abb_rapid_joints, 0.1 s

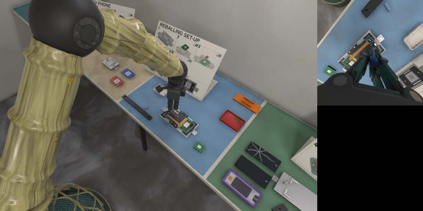R joints 141 5 -12 102 6 -39 60, 743 -367 95, 0 0 -100, 97 22 0, 8. Torso joints 548. Base. Camera 218 -550 856, 52 26 -81, 44 -90 -1
MoveAbsJ [141.1,5.1,-11.9,101.6,6.0,-39.4,60.0], vmax, fine, tool0;
g_MoveTo 8.3;
Set_torso [548.1];
Set_base [0.0,0.0,0.0];

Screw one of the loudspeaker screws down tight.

MoveAbsJ [140.9,3.4,-13.6,102.3,9.8,-39.3,66.2], vmax, fine, tool0;
g_MoveTo 6.8;
